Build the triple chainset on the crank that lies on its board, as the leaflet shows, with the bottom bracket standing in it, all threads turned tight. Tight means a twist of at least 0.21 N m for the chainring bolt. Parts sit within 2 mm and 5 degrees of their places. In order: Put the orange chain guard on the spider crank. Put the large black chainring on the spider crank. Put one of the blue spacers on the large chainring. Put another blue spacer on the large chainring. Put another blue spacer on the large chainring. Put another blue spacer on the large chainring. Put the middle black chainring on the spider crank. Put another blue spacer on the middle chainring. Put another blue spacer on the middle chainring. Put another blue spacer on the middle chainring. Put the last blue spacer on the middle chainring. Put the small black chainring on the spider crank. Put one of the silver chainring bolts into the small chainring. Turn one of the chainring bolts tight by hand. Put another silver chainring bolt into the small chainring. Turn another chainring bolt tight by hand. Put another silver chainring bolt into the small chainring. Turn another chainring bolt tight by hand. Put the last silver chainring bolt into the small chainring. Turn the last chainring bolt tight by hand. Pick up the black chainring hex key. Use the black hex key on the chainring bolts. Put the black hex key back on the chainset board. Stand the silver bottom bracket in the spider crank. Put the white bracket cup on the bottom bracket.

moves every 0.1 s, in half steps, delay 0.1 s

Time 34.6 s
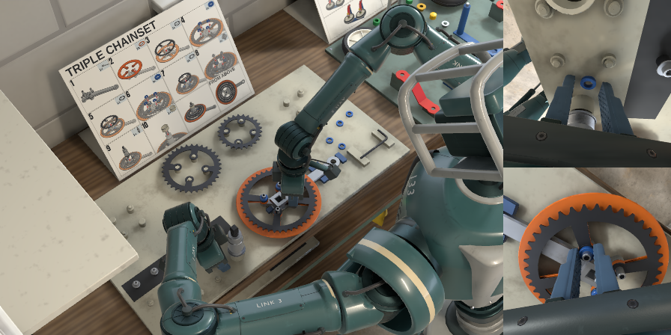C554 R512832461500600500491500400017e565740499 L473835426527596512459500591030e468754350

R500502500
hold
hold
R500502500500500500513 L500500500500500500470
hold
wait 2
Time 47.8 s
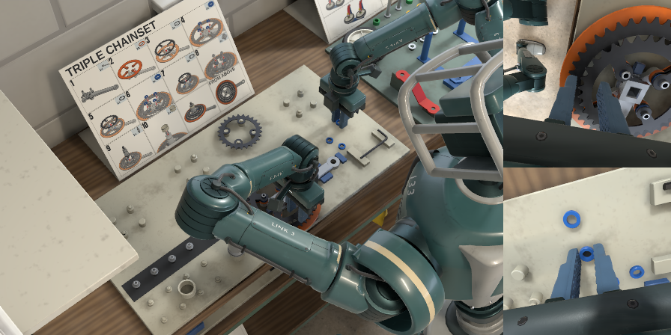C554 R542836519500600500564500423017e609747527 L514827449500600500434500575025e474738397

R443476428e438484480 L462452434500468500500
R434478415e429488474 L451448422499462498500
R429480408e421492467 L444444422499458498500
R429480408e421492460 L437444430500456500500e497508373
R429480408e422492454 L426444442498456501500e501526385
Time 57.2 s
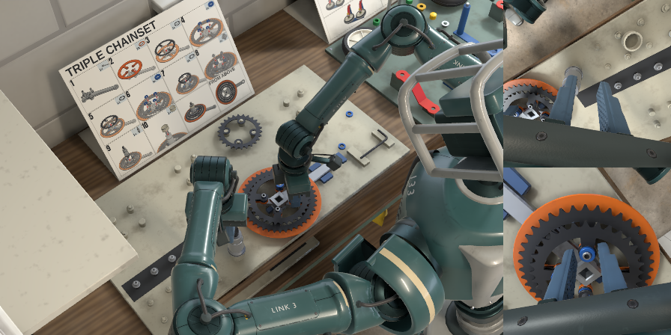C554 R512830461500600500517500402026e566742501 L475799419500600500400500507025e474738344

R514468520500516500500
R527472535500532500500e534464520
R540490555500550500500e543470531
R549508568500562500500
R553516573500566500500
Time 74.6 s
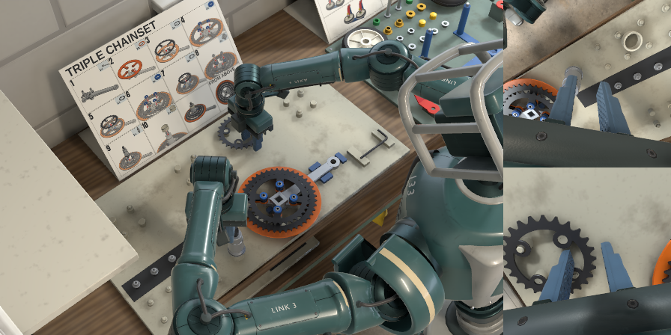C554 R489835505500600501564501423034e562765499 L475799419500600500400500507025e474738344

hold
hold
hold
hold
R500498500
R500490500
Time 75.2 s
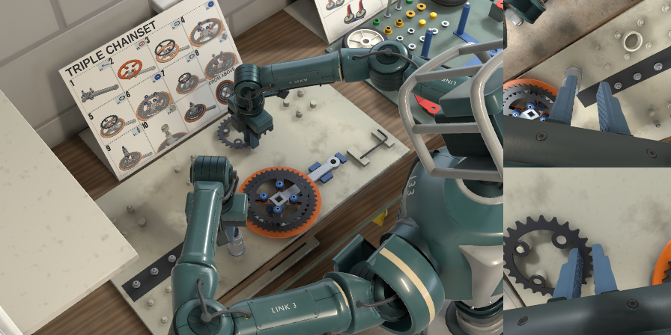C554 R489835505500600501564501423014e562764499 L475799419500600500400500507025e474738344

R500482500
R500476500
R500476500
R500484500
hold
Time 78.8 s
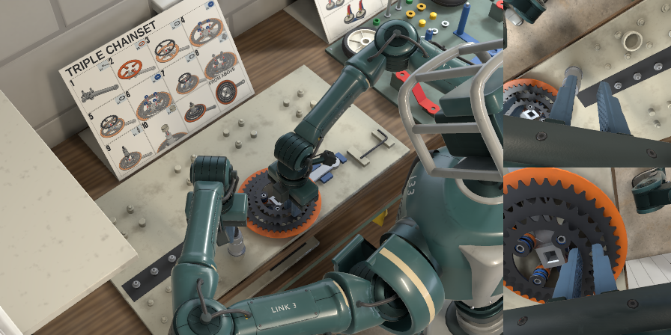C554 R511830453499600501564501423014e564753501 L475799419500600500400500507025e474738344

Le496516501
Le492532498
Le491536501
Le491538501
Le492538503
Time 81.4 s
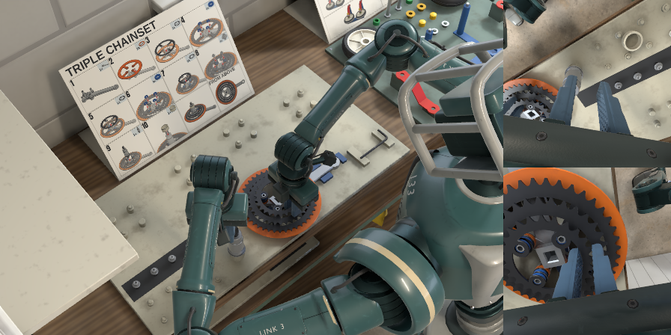C554 R511830453499600501564501423015e564753501 L475799419500600500400500506025e469771349

L500500500500500500500
hold
R500496500 L488508501
R500490500 L463524506500496500500e501492494
R510482508500496500500 L435540511500492500500e501494497
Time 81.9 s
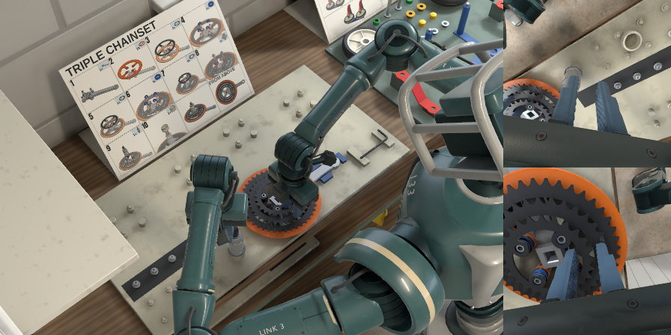C554 R511830453499600501564501423023e564752501 L474799419500600500400500506021e469771349

R534480528500488500500 L412550510500488500500
R561484550500478500500 L400560503500488500500
R584490568499470498500 L396564494498488501500
R597492577501468497500 L397564484499486503500
R602494580501466497500 L399562473499486503500
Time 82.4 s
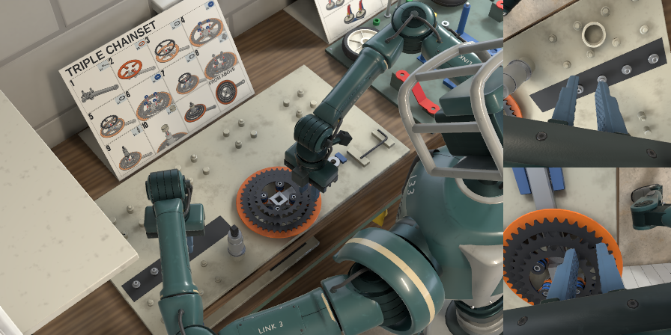C554 R526825465499600500577501436023e581748516 L448815420501600499400501495021e470773349

R602494580501464497500 L404558464501488502500
R602494580499464498500e626490549 L421550463501490502500
R603494579499466498500e632490535 L443536471499492503500
R603494579501466497500 L473516485
R602494580501464497500 L492504496
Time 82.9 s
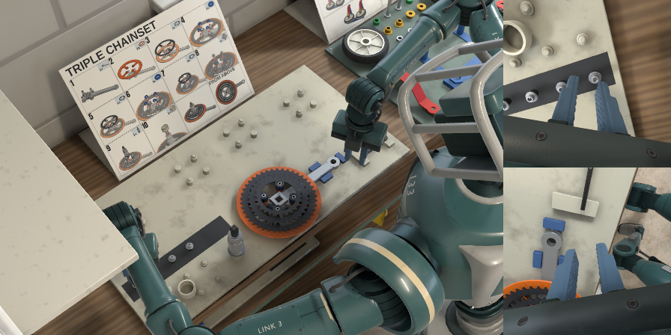C554 R553823486499600500593501464023e616746528 L428828412500600499401500485021e470776350

R603496582501464497500
R593500574500468500500
R572508555499476498500
R547512536501484497500
R523510518
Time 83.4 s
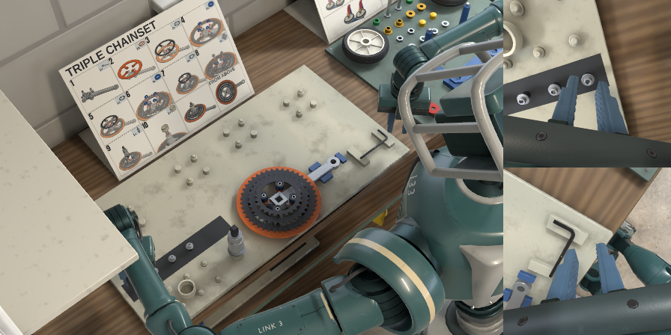C554 R577824504499600499600501491023e647752525 L428828412500600499401499485021e470776350

hold
hold
hold
L499510503502500499500
L498520504
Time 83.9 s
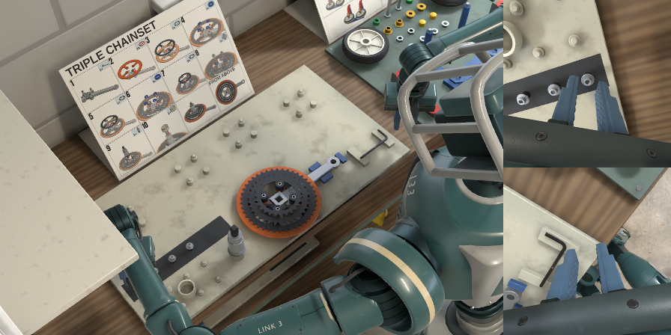C554 R578824505500600500600500493023e648752525 L428829412500600500401500485021e470776350

L498522501
L498518501
L500510500
hold
L500500500
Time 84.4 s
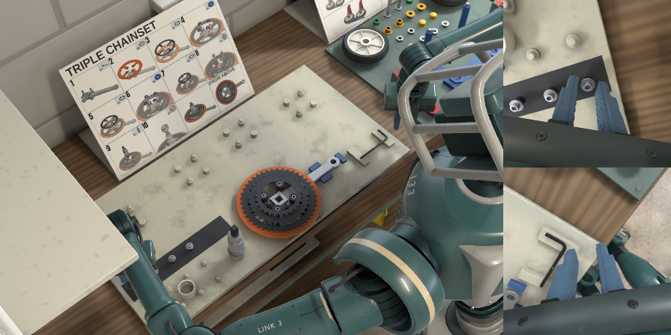C554 R578824505500600500600500493023e648752525 L427833412500600500401500485021e470777350

hold
L500500500500500500479
hold
hold
hold
L500496500
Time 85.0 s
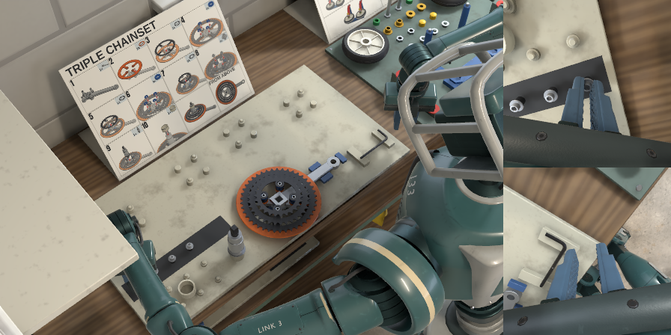C554 R578824505500600500600500493023e648752525 L427833412500600500401500485009e470777350

L500478500
L505458504500496500500
L526460521500472500500
L553474541500446500500
L576486557500424500500
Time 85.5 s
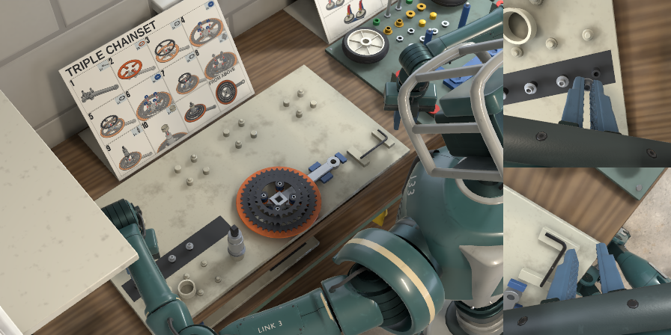C554 R578824505500600500600500493023e648752525 L431825415500600500404500471009e470776350

L589490565500410500500
L594492569500404500500
L594494569500404500500
L595494570500402500500
L595492570500402500500e499518562
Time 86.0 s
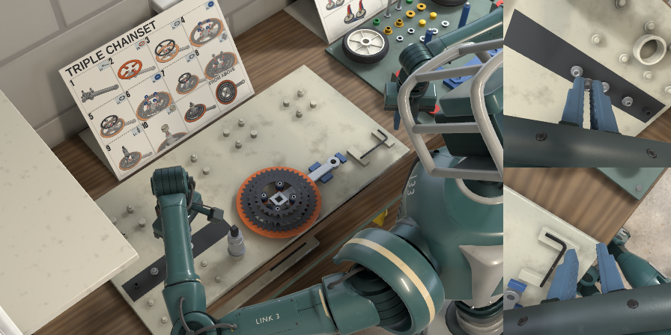C554 R578824505500600500600500493023e648752525 L456823433500600501458500409009e469780358

L595492570500402500500
L596492572500400500500
L600492574500398500500
L600492574501396502500
L594496569500404500500
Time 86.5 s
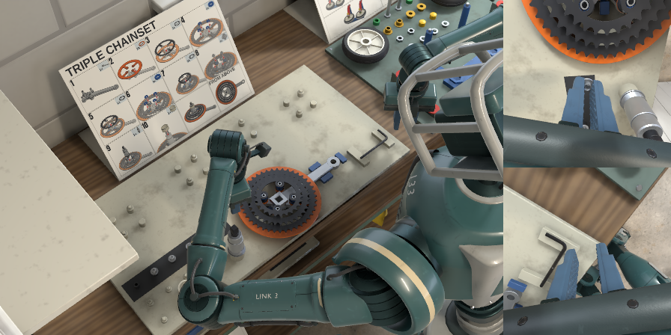C554 R578824505500600500600500493023e648752525 L482820453500600501547500412009e471786378

L574506554500424500500e517502566
L547512533500450500500e505484538
L520508515502476499500e500488514
hold
hold
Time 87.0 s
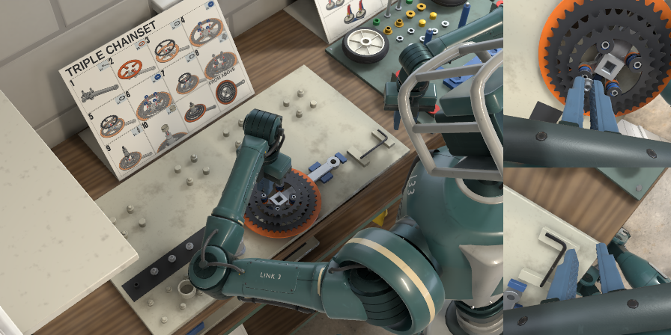C554 R578824505500600500600500493023e648752525 L496822463501600501584500446009e474787393

hold
L499502498
L497506499
L496510501498500501500
L496510501
L497510499
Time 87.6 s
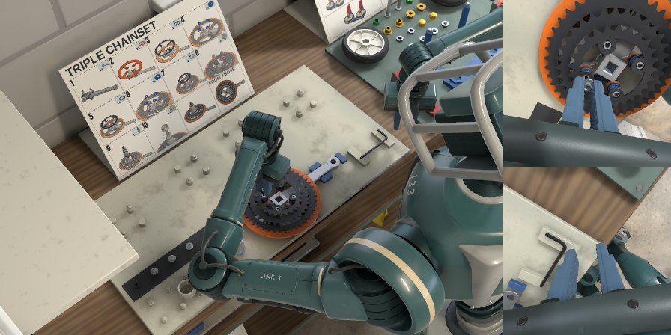C554 R578824505500600500600500493023e648752525 L496823463500600500584500446009e474788393

L499510498
L499510498
L500508500
L500510500
L500500500
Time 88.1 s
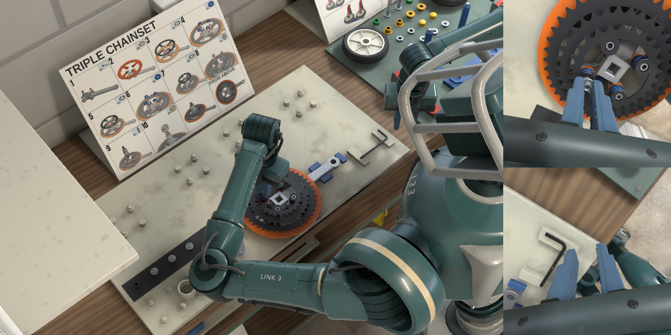C554 R578824505500600500600500493023e648752525 L496825463500600500584500445009e474788392

hold
hold
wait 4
L499502503
L499502503503500501500
hold
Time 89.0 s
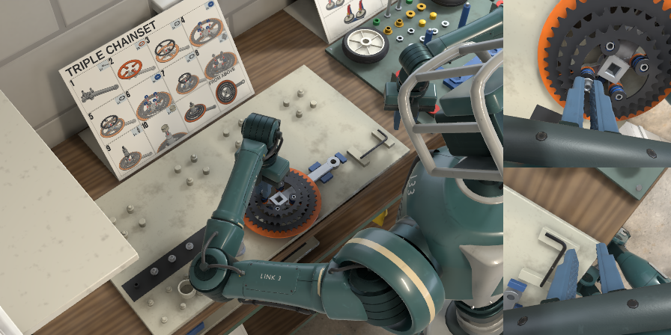C554 R578824505500600500600500493023e648752525 L495825463500600500584500445009e474788393

L498502501
L500502500
hold
L500504500
hold
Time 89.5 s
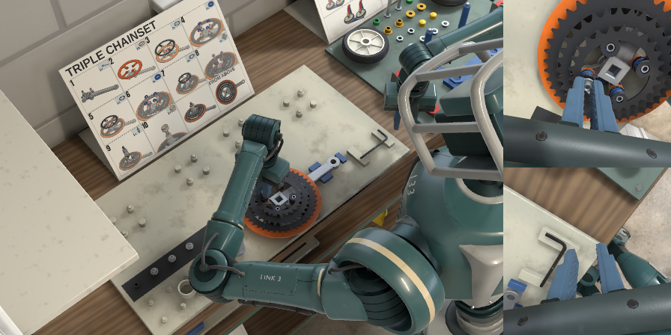C554 R578824505500600500600500493023e648752525 L496825463500600501584501446009e474789392

L500504500
hold
hold
L500502500500550500500
L500502500498600501500
L500502500498618501500
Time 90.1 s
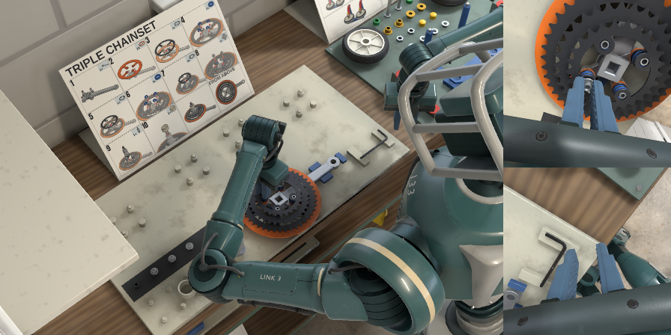C554 R578824505500600500600500493023e648752525 L496826463500600501559501419009e474787392

L499502498499618498500
L499502498499618498500
L499502498498620501500
L499502498498620501500
L499502498498620501500
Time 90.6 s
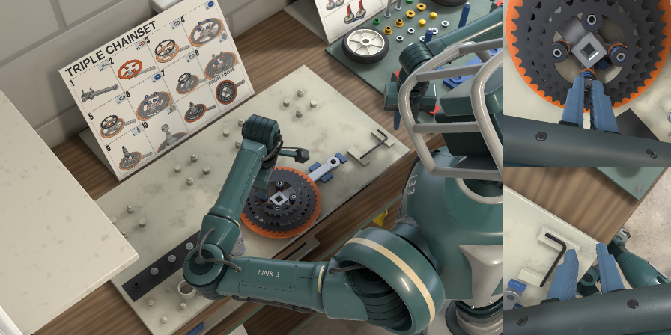C554 R578824505500600500600500493023e648752525 L496826463500600501453501412009e472782392

L497502499497620499500
L496502498497620499500
L496502498500618500500
L496502498500618500500
L496502498498620501500
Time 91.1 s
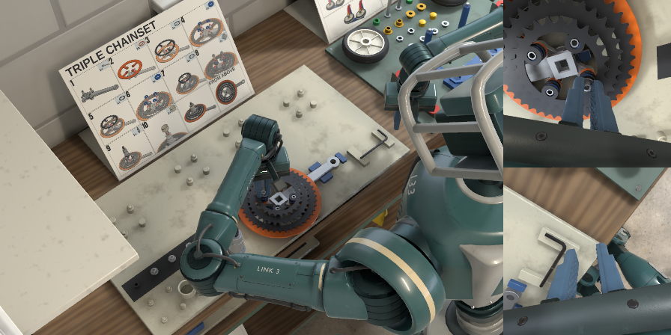C554 R578824505500600500600500493023e648752525 L496826463501600501400501504009e471778392

L496502498498620501500
L496502498498620501500
L494502499498618501500
L494502499500618500500
L494502499500620500500
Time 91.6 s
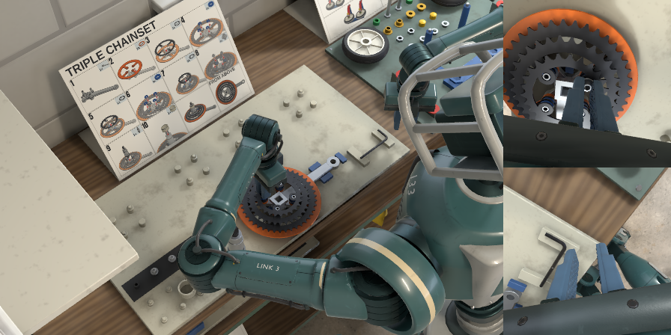C554 R578824505500600500600500493023e648752525 L496826463501600501450499587009e470775392

L494500499499620503500
L496500501499618503500
L496500501498618501500
L496500501498620501500
L496500501500620500500
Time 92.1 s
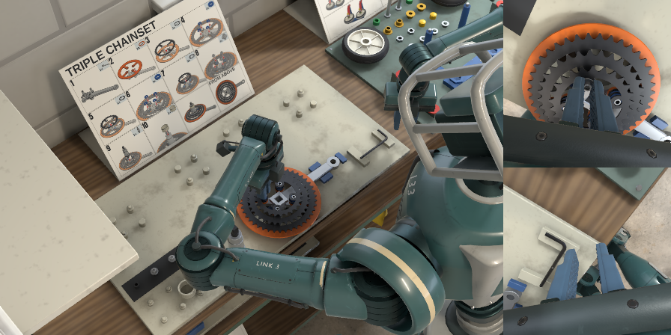C554 R578824505500600500600500493023e648752525 L496826463501600501557499582009e470773392

L496500501500618500500
L496500501501618502500
L496500501501612502500
L496500501501570502500
hold
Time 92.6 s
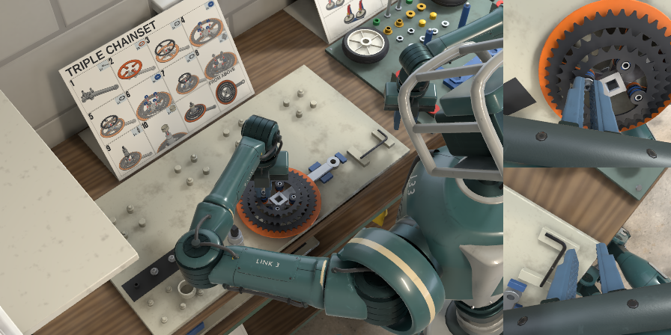C554 R578824505500600500600500493023e648752525 L496826463501600501599500489009e469770392

L498500501498504501500
hold
hold
L498500501501450502510
L497500502501400502500
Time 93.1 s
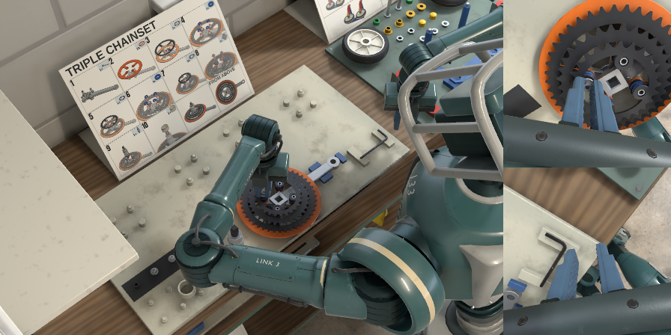C554 R578824505500600500600500493023e648752525 L496826463500600500600500491009e469770392

L498500501501382502500
L500500500500382500500
L502500499502382499500
L500500500503382501500
L500500500500382500500
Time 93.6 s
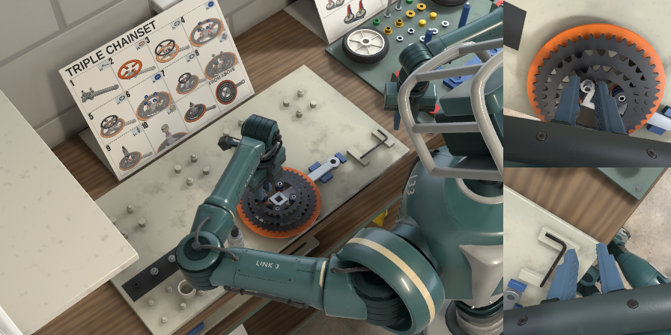C554 R578824505500600500600500493023e648752525 L495826463500600501544499590019e470773392

L500500500500382500500
L500502500500382500500
L500500500500382500500
L498500501500380500500
L500500500501382502500
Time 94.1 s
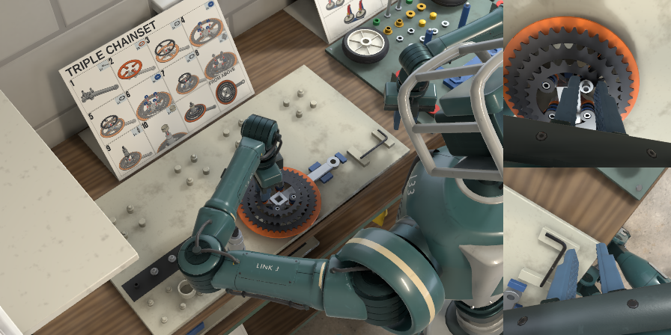C554 R578824505500600500600500493023e648752525 L495826463500600501439500579019e470776392

L500500500501382502500
L500500500500382500500
L500502500500382500500e502506499
L500500500501382502500
L500500500501382502500
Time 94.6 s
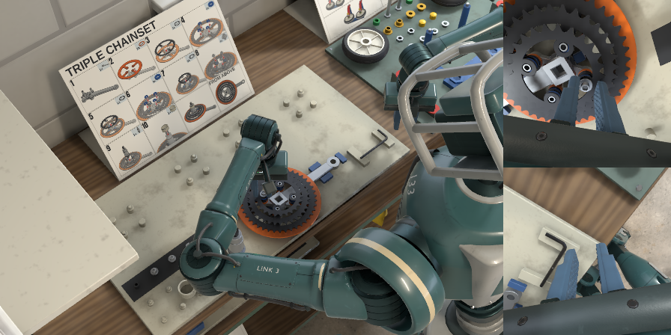C554 R578824505500600500600500493023e648752525 L495826463500600501400500492019e471778392

L502500499502382499500
L502500499500382500500
L500500500500382500500
L501500502501382502500
L500500500500382500500
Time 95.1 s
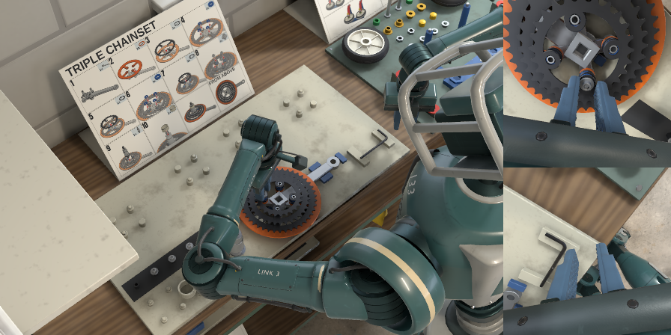C554 R578824505500600500600500493023e648752525 L495826463500600501463501407019e472782392

L500500500500382500500
L502502499500382500500
L502500499500382500500
L500500500500390500500
L500500500500432500500
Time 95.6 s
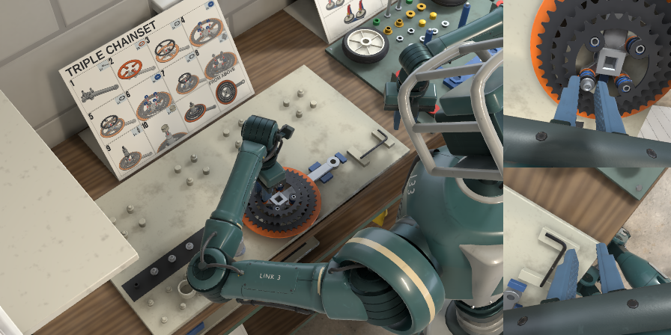C554 R578824505500600500600500493023e648752525 L495826463500600501566501425019e474787392

L500500500500476500500
L500500500
L500500500500500500500
hold
L500500500500508500481
L500500500500550500500
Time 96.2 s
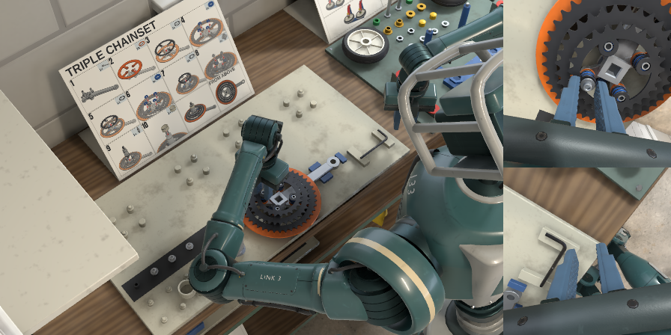C554 R578824505500600500600500493023e648752525 L495826463500600501579500438013e474788392

L500500500500594500500
L500500500500614500500
L500500500500616500500
L499500498500618500500
L499500498500618500500
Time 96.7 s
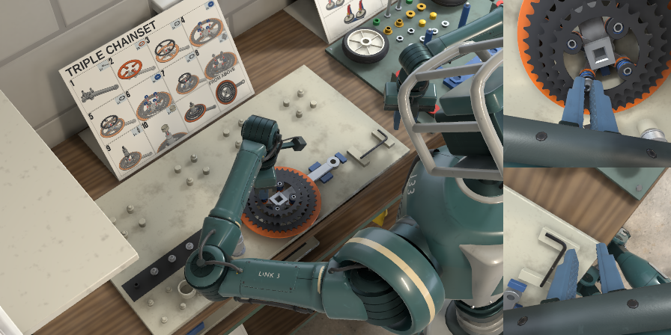C554 R578824505500600500600500493023e648752525 L495826463500600501502501400009e473785392

L499500498498618501500
L499500498498618501500
L499500498500618500500
L499500498500618500500
L496500498498618501500
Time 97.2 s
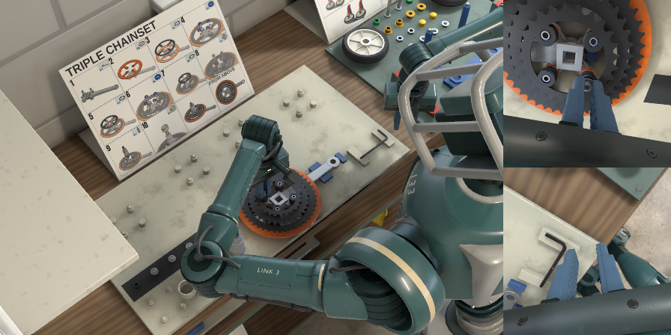C554 R578824505500600500600500493023e648752525 L496826463500600502407501464009e471779391

L496500498498618501500
L496500498498618501500
L496500498498618501500
L496500498498618501500
L496498498498618501500
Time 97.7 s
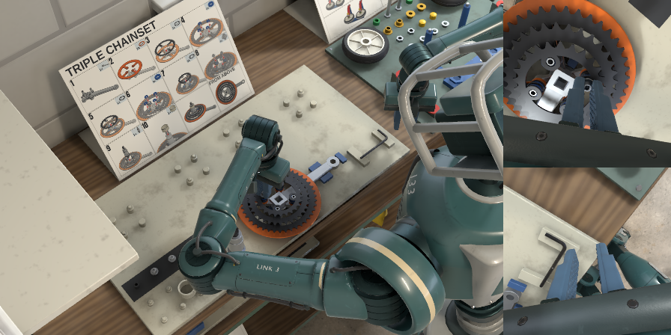C554 R578824505500600500600500493023e648752525 L496826463500600501426499568009e470776392

L494498499498618501500
L496498501500618500500
L496498501500618500500
L496498501498618501500
L496498501499618503500
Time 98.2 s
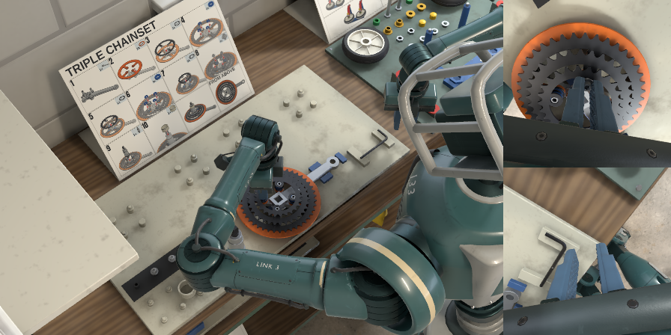C554 R578824505500600500600500493023e648752525 L496826463501600501517499599009e470773392

L496498501501618502500
L496498501500616500500
L497498502500618500500
L498498501500618500500
L498498501501610502500
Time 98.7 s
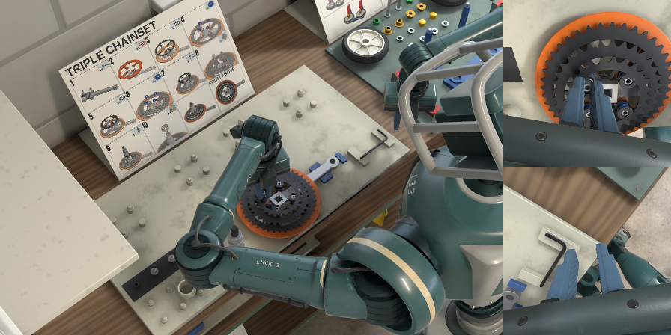C554 R578824505500600500600500493023e648752525 L496826463501600501598499518009e469771392

L498498501501570502500
hold
hold
hold
L498498501500452500511
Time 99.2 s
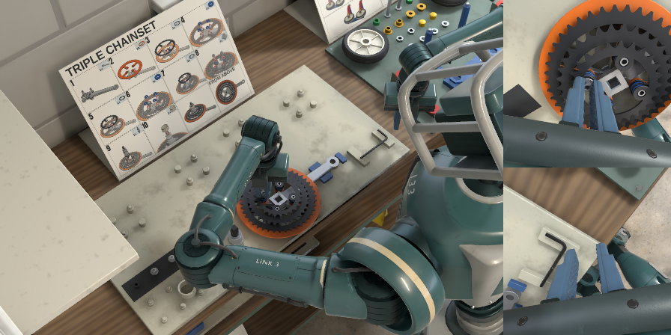C554 R578824505500600500600500493023e648752525 L496826463500600501599500488009e469770392

L498498501500402500500
L498498501501382502500
L500502500500380500500
L500502500500382500500
L500500500500382500500
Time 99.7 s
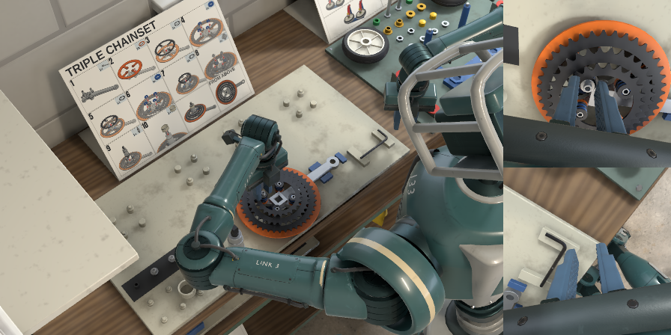C554 R578824505500600500600500493023e648752525 L495826463500600501562499578020e470772392

L500500500500382500500
L500500500500382500500
L500500500501382502500
L500500500501382502500
L500500500500382500500
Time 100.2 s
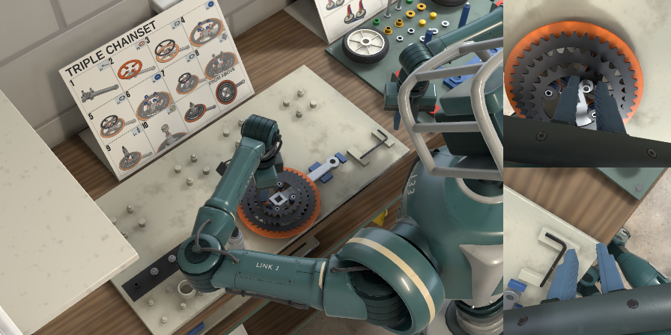C554 R578824505500600500600500493023e648752525 L495826463500600501458499591020e470775392

L500500500502382499500
L500500500501382502500
L500500500500382500500e501504502
L502502499500382500500
L499500498501382502500
